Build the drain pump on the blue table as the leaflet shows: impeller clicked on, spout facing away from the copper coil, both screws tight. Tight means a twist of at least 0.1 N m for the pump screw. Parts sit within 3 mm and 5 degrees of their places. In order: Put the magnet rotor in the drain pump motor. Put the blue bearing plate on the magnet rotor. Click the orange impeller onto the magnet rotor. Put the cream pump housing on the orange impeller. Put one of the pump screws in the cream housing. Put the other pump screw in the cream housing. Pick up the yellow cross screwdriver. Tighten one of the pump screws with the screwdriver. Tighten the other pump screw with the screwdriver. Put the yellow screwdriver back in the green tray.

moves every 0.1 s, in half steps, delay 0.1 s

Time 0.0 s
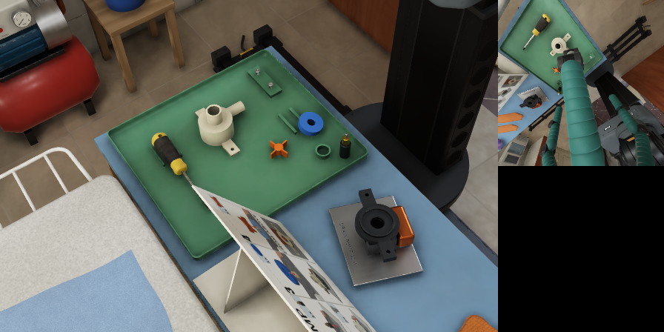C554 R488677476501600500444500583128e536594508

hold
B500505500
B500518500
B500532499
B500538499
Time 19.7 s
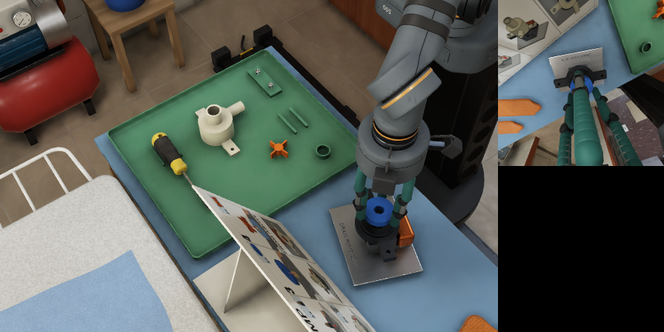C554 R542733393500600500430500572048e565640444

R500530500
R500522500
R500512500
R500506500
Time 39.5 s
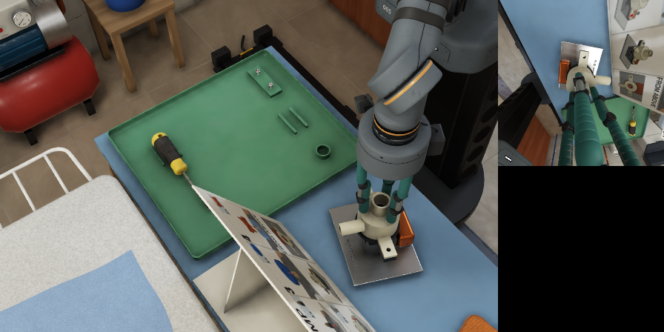C554 R542730393500600500456500410043e559638446

hold
R498496499
R498492499
R499482502
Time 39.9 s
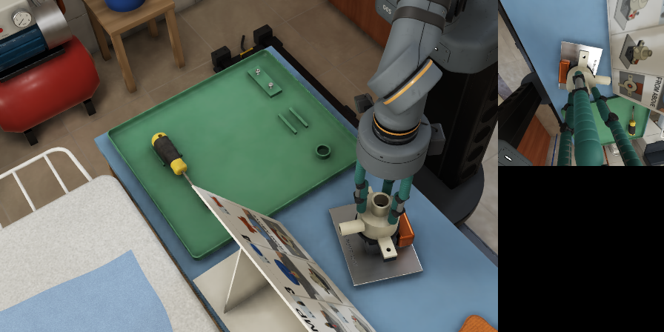C554 R542730393500600500456500410046e559638446

R500466504
R494456513500502500500
R486458529500504500500
R473472554500506500484e501476543
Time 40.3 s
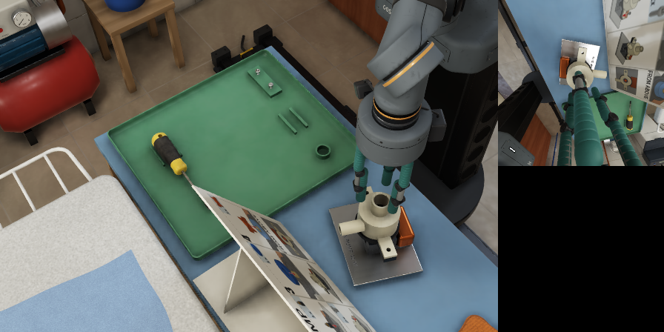C554 R541723394500600500456500410046e559636449

R461492582500508500500
R456510597503510499500
R449526605503512499500
R447536604503512499500
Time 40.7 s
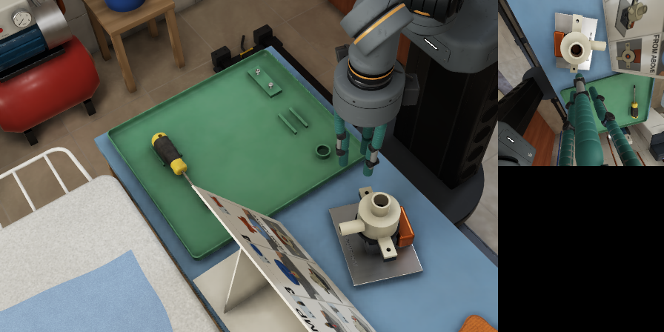C554 R532722413500600500450500414031e559630461

R450538603502510501500
R450540606502510501500
R450540606502512501500
R449540605503512499500
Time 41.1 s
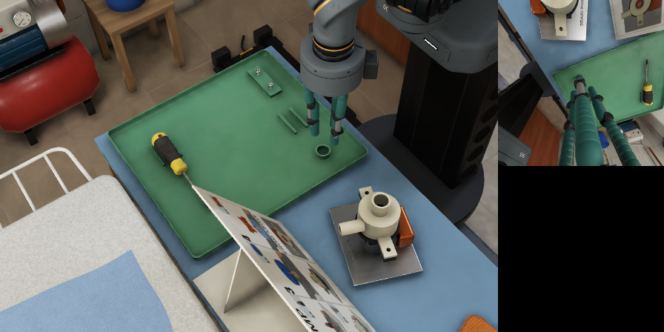C554 R522730435500600499443500418030e555627473

R449540605503512499500
R450540606502512501500
R451540604502512501500e466502528
R451540604502512501500
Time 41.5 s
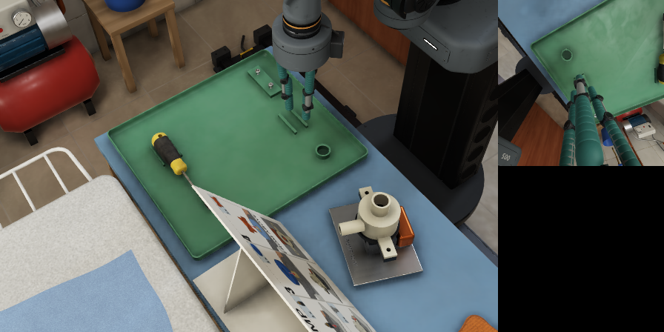C554 R511739458500600500436500423030e548626482

R450540603502510501500
R454536596502510501500
R461530584502510501500
R472522560502506501500
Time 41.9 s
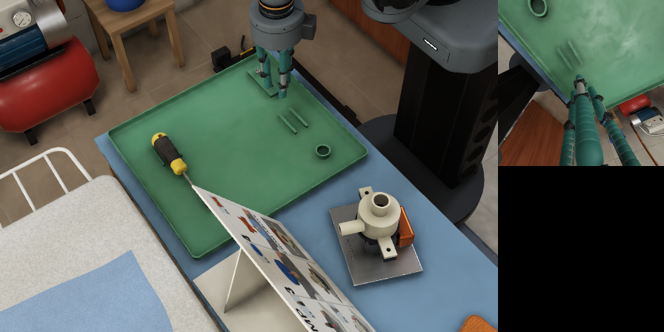C554 R501747479500600499430500429030e537627489

R483512534
R492506514502502501500
R498502503
hold
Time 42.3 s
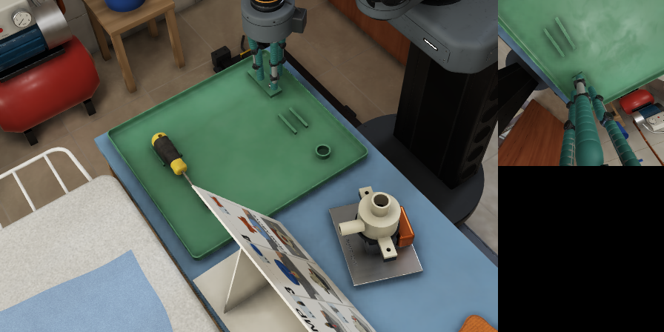C554 R498750486500600500428500431030e531628493

hold
hold
hold
R498504499500500500490
R498510499
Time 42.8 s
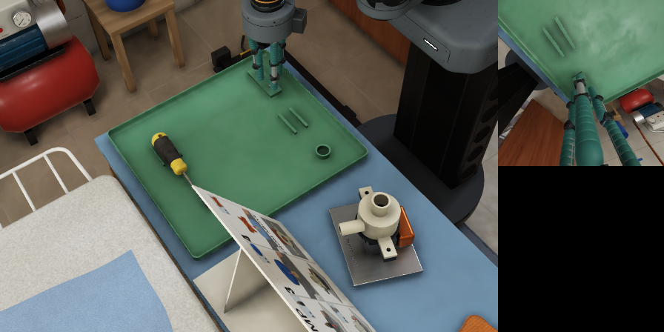C554 R498750486500600500428500431030e531628493

R498516499501500498500
R501520498
R499516497
R500508500
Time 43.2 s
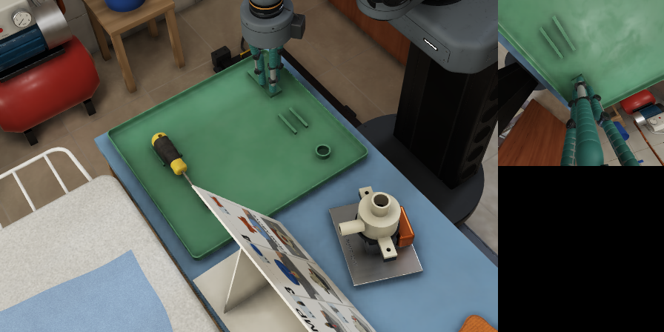C554 R497754485501600501428501430020e528630492

R500502500
hold
hold
R500500500500500500480
hold
